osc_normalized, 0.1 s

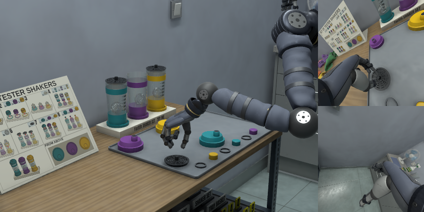R 589 -30 449, 0 0 -100, 100 0 0, 96, tips 15 -12 123, 21 106 124, 4 106 125, -13 107 122, -28 104 102. L 106 598 74, 0 0 -100, -49 -87 0, 26, tips 15 -26 124, 24 -67 126, 6 -67 126, -10 -40 66, -21 -39 60. Base. Camera -1439 1007 738, 93 -21 -31, -22 -98 0

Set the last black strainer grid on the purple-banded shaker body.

[0.000, 0.000, 0.000, 0.000, 0.000, 0.000, -1.00, 0.000, 0.000, 0.000, 0.000, 0.000, 0.000, 0.000, 0.000, 0.000, 0.000, 0.000, 0.000, 0.000, 0.000, 0.000, -0.002, 0.001, -0.018, 0.000, 0.000, 0.000, 0.45, 0.000, 0.000, 0.000, 0.000, 0.000, 0.000, 0.000, 0.000, 0.000, 0.000, 0.000, 0.000, 0.000, 0.000, 0.000, 0.000, 0.000, 0.000]
